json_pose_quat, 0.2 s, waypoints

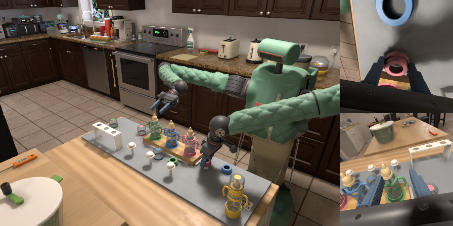R 691 -397 172, 96 0 -30, 0 -100 0, 53. L 748 -57 37, -1 -26 -96, 100 -1 0, 47. Base. Camera 1521 376 721, -69 -57 -45, -63 78 -1
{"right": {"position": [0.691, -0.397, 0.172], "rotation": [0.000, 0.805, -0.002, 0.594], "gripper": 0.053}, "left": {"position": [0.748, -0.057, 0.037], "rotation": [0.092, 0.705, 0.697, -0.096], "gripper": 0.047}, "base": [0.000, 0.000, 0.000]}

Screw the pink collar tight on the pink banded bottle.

{"right": {"position": [0.690, -0.398, 0.172]}, "left": {"position": [0.747, -0.056, 0.068], "gripper": 0.042}}
